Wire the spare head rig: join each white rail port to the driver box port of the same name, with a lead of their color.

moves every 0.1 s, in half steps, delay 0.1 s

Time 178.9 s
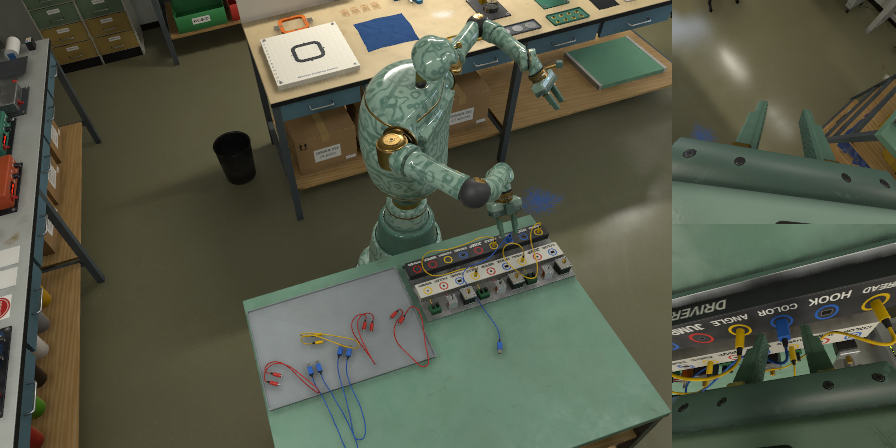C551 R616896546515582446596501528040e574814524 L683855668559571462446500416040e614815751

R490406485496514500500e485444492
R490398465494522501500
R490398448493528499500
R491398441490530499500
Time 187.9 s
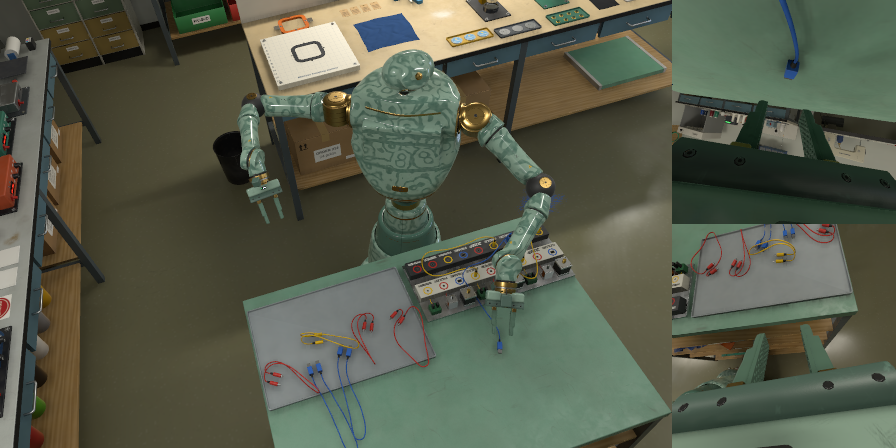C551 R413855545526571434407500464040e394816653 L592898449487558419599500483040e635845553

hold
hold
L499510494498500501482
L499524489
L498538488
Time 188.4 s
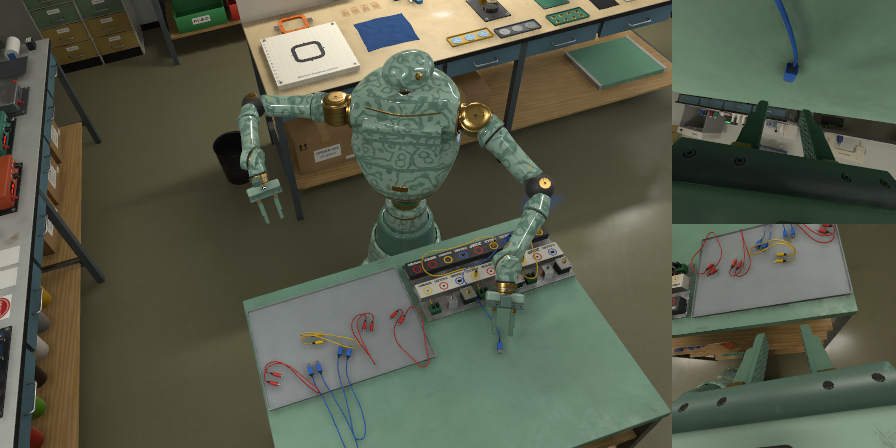C551 R413855545526571434407500464040e394816653 L592899449486557419599500484025e634846553

L496544488500498500500
L496544493
L499536498
L503526501
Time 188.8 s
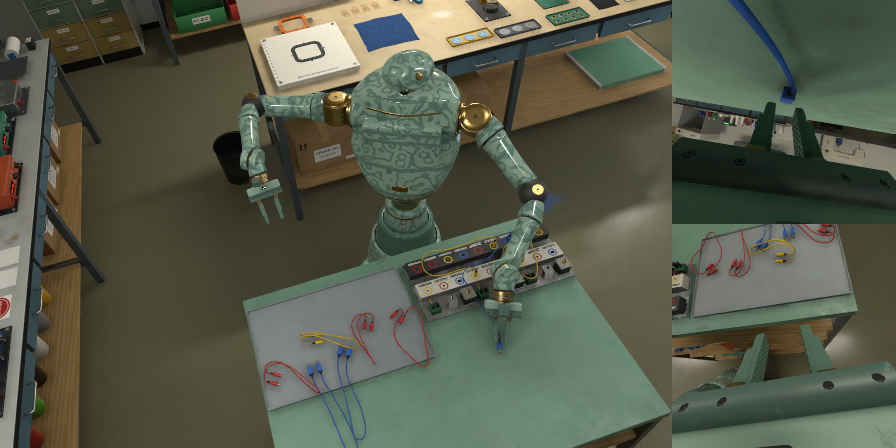C551 R413855545526571434407500464040e394816653 L592907446487557419599500484022e629850552

L500520500
L500510500
L500506500
hold
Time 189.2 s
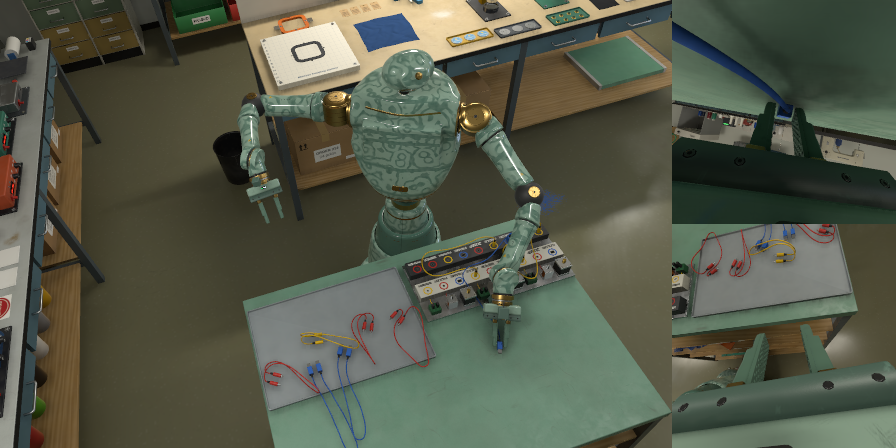C551 R413855545526571434407500464040e394816653 L592911446487557419599500484022e627852552

hold
L500502500502500499478
L500498500
hold
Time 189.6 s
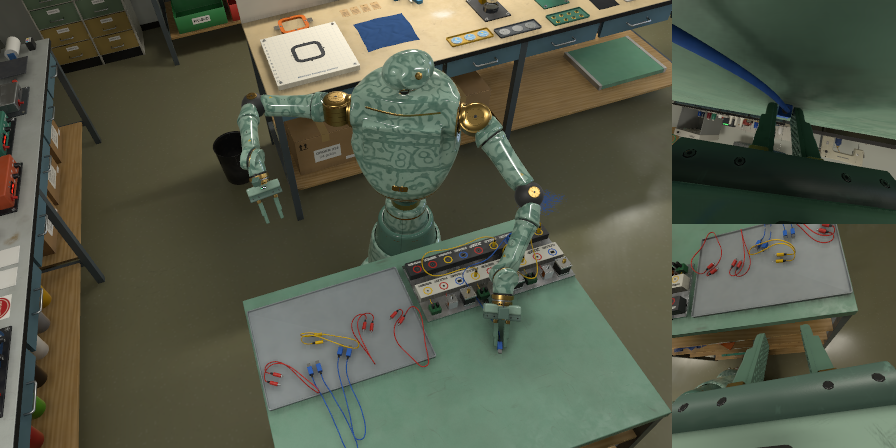C551 R413855545526571434407500464040e394816653 L592911446488557419599499485014e627852552

hold
hold
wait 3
L501482502
L501464502
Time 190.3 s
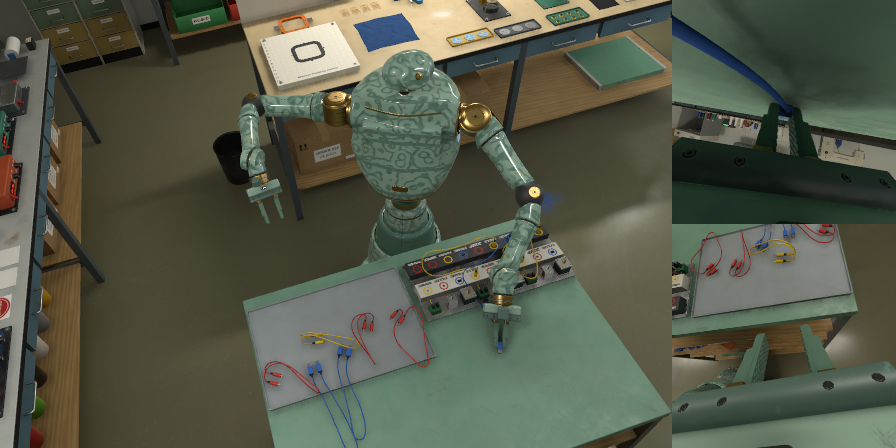C551 R413855545526571434407500464040e394816653 L592911446487557419599500484014e627852552

L505440504500498504500
L507422510504492512500
L515400519508476527500
L521388530515460544500
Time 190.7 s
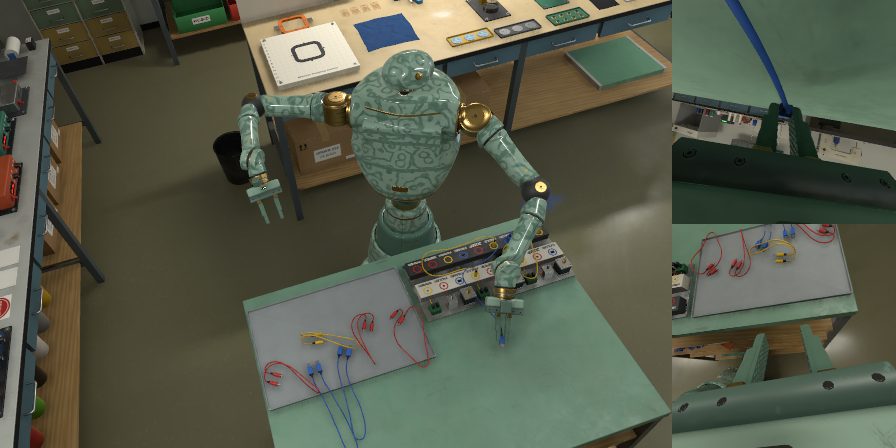C551 R413855545526571434407500464040e394816653 L593900447487557419599503487014e632847552

L533386544518448559500
L544392556520438567500
L553414569519434569500
L559438580517432570500
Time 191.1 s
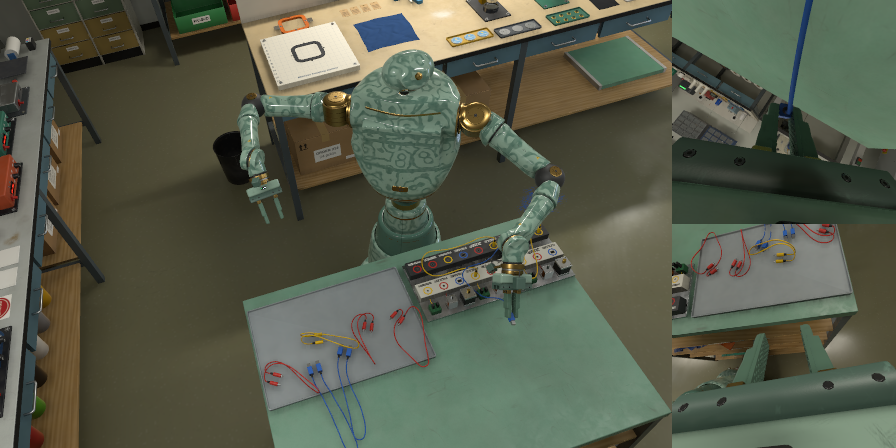C551 R413855545526571434407500464040e394816653 L599877456492562422589540523014e644838558

L564464586516430568500
L567480587516428568500
L567494587514426568500
L565500588513424566500
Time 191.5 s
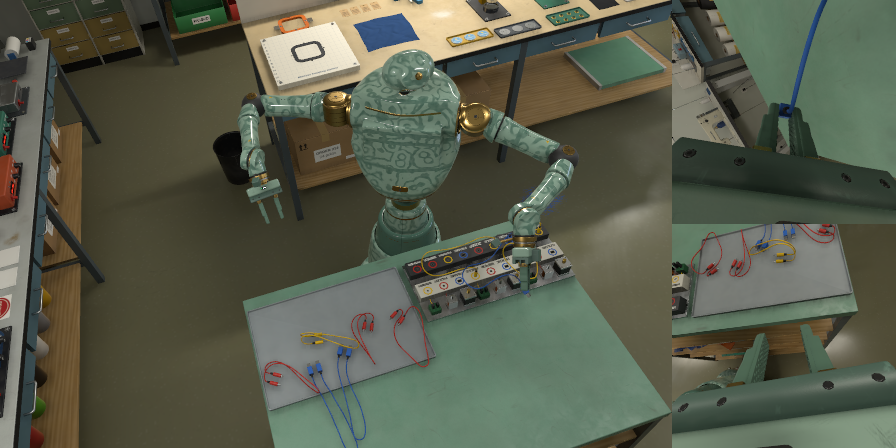C551 R413855545526571434407500464040e394816653 L611868473498567426539568561014e656829571

L565504588512422564500
L565502588509422563500
L565502588508422561500
L567504591507420560500e515430578
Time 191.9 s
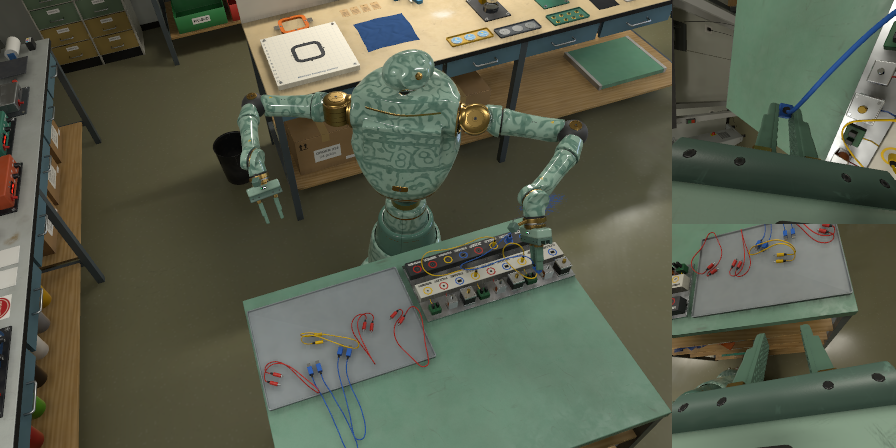C551 R413855545526571434407500464040e394816653 L625868491505572431470567568014e663815587

L569506595505418561500
L572508595504418557500
L574518599503418555500
L576530600500416555500
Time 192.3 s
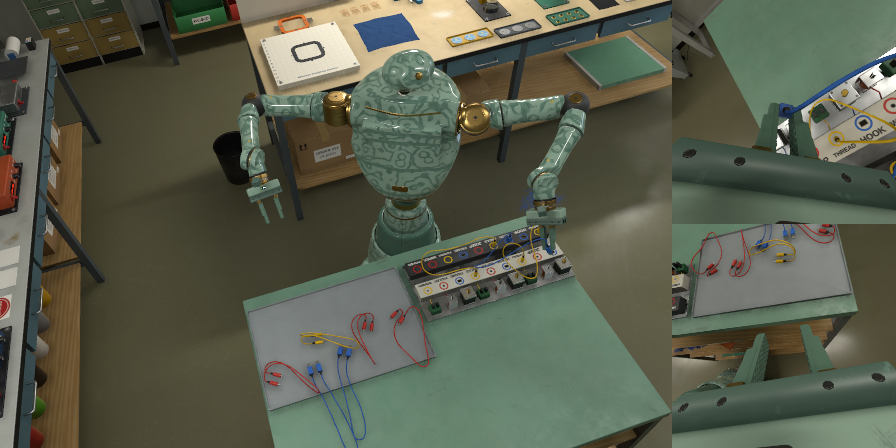C551 R413855545526571434407500464040e394816653 L638869510510577437415540535014e665801604

L566554589499424548500e495488566
L553576574499434539500e501518545
L536582551498454526500
L523576531500470516500
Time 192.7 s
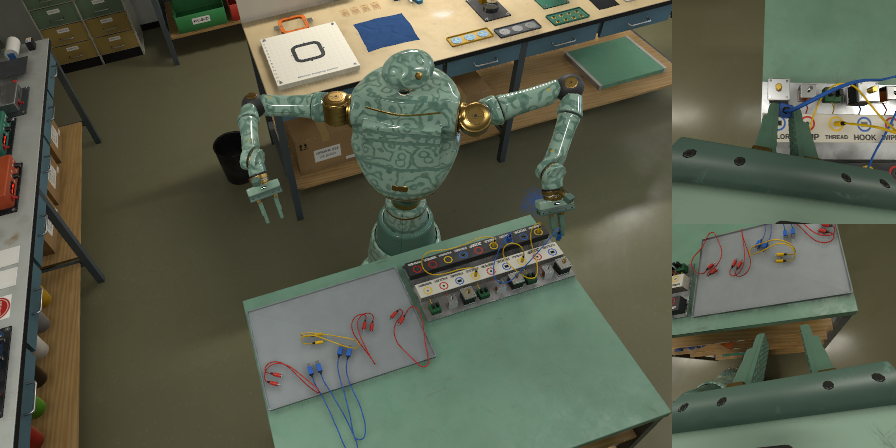C551 R413855545526571434407500464040e394816653 L652879528515581443402507483014e664797618

L510560515
L503542505501496502500
L499522503
L500506500
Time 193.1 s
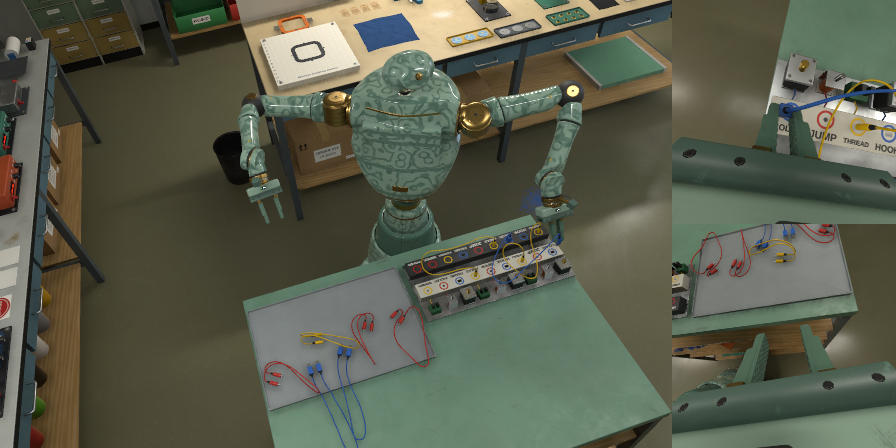C551 R413855545526571434407500464040e394817653 L655893533517582445404500470014e666803616

hold
hold
L493502495
L484508488
